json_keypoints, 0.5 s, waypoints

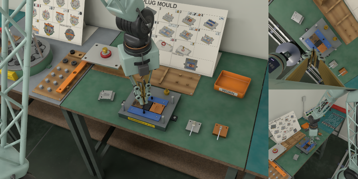R 551 -121 912, 0 0 -100, 67 -74 0, 3. Base. Camera -55 -458 1672, 60 36 -72, 44 -90 -9
{"arm": {"points": [551.1, -121.7, 1032.2, 543.2, -112.7, 912.3, 558.9, -130.2, 912.2]}, "base": [0.0, 0.0, 0.000]}

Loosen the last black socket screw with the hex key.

{"arm": {"points": [550.5, -121.1, 1024.8, 544.9, -112.7, 904.8, 556.1, -129.3, 904.8]}, "base": [0.0, -0.2, 0.000]}
